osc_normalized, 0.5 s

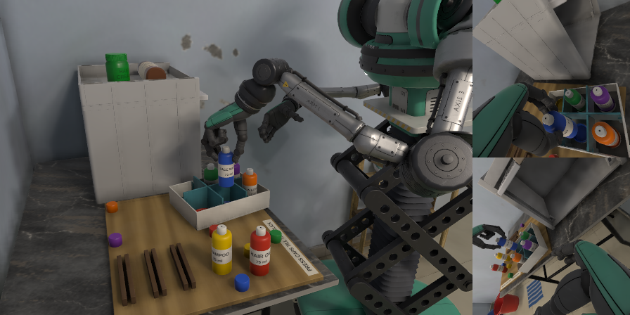R 305 -161 834, -4 98 -20, 93 -3 -37, 96, tips 15 -12 123, 21 106 124, 4 106 125, -13 107 122, -28 104 102. L 488 123 852, 0 0 -100, -86 50 0, 28, tips 15 -26 124, 24 -69 125, 6 -69 125, -10 -43 56, -22 -41 51. Base. Camera 529 879 1146, -8 -93 -37, -100 8 1

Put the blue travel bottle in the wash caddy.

[0.000, 0.000, 0.000, 0.000, 0.000, 0.000, -1.00, 0.000, 0.000, 0.000, 0.000, 0.000, 0.000, 0.000, 0.000, 0.000, 0.000, 0.000, 0.000, 0.000, 0.000, 0.000, -0.012, 0.013, -0.298, -0.042, -0.002, 0.000, 0.73, 0.000, 0.000, 0.000, 0.000, 0.000, 0.000, 0.000, 0.000, 0.000, 0.000, 0.000, 0.000, 0.000, 0.000, 0.000, 0.000, 0.000, 0.000]
